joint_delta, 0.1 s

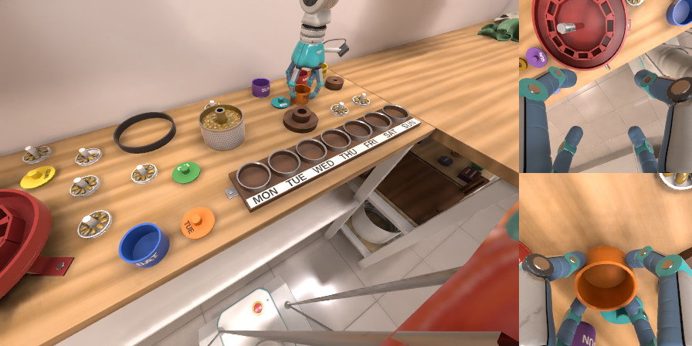R joints 65 49 -91 53 100 -60 -93, 545 -412 31, 0 1 -100, -28 96 1, 55, tips 0 -34 123, 34 0 123, 0 35 123, -35 0 123. L joints 104 82 -103 137 -80 69 -5, 314 277 266, 0 -1 -100, 25 -97 0, 76, tips 0 45 123, 45 0 123, 0 -45 123, -45 0 123. Torso joints 586. Base. Head -30 52. Camera 142 -37 313, 54 -31 -79, -50 -87 0

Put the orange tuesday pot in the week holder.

R501503500505499499502484t500503499i496500499m500496500r504500500 L500500500500500500500501t500500500i500500500m500500500r500500500
